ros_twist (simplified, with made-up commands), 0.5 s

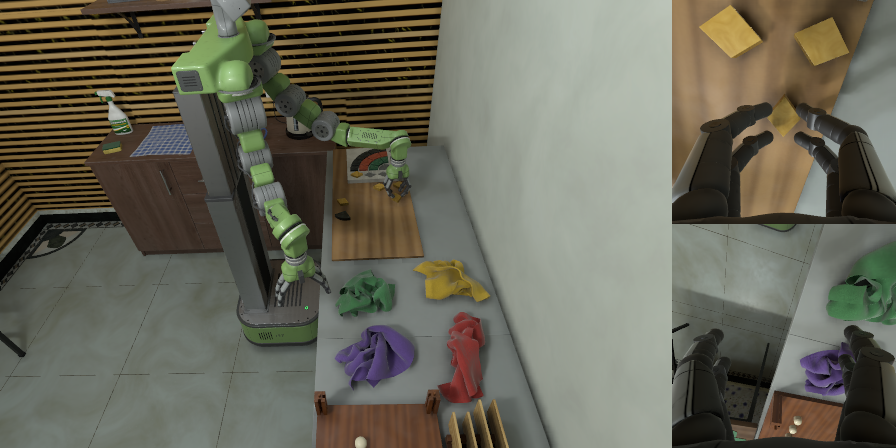R 244 -606 179, 0 0 -100, 96 28 0, 126, tips 18 -74 147, 18 74 147, -18 74 147, -18 -74 147. L 599 17 51, 0 0 -100, 99 14 0, 25, tips 19 20 147, 18 -21 147, -18 -20 147, -18 20 146. Base. Camera 403 -1346 1129, -4 74 -68, 100 0 -6

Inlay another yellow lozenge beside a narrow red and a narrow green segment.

right_twist: {linear: {x: 0.000, y: 0.000, z: 0.000}, angular: {x: 0.00, y: 0.00, z: 0.00}}
right_gripper: {position: 0.126}
right_thumb: {thumb_x: 0.000, thumb_y: 0.000, thumb_z: 0.000}
right_index: {index_x: 0.000, index_y: 0.000, index_z: 0.000}
right_middle: {middle_x: 0.000, middle_y: 0.000, middle_z: 0.000}
right_ring: {ring_x: 0.000, ring_y: 0.000, ring_z: 0.000}
left_twist: {linear: {x: 0.001, y: -0.002, z: -0.034}, angular: {x: 0.00, y: -0.02, z: 0.00}}
left_gripper: {position: 0.025}
left_thumb: {thumb_x: 0.000, thumb_y: 0.000, thumb_z: 0.000}
left_index: {index_x: 0.000, index_y: 0.000, index_z: 0.000}
left_middle: {middle_x: 0.000, middle_y: 0.000, middle_z: 0.000}
left_ring: {ring_x: 0.000, ring_y: 0.000, ring_z: 0.000}
cmd_vel: {linear: {x: 0.000, y: 0.000}, angular: {z: 0.000}}
